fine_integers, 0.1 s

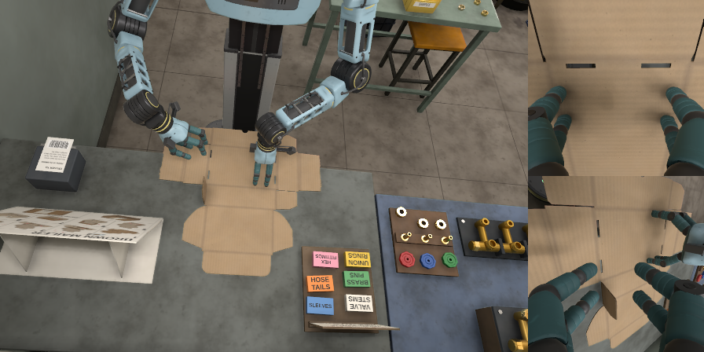R 392 -148 115, 0 57 -82, 0 82 57, 39, tips 19 -28 131, 19 28 131, -19 28 131, -19 -29 131. L 373 62 16, 0 0 -100, 100 1 0, 108, tips 19 62 131, 19 -62 131, -19 -62 131, -19 62 131. Base. Camera 946 -26 1062, -45 8 -89, -5 99 12
39218,-14773,11544,-42,29980,9382,3947,1857,-2775,13106,1857,2792,13099,-1857,2793,13098,-1857,-2857,13143,37277,6195,1557,22147,22265,-38,10819,1867,6245,13115,1857,-6194,13110,-1857,-6193,13113,-1857,6226,13103,0,0,0

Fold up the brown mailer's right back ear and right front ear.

33447,-17396,10548,9,29600,10817,3920,1857,-2773,13108,1857,2775,13128,-1857,2773,13127,-1857,-2780,13127,37277,6191,1431,22166,22265,-35,10693,1865,6210,13133,1857,-6204,13190,-1857,-6122,13182,-1857,6155,13092,0,4,3
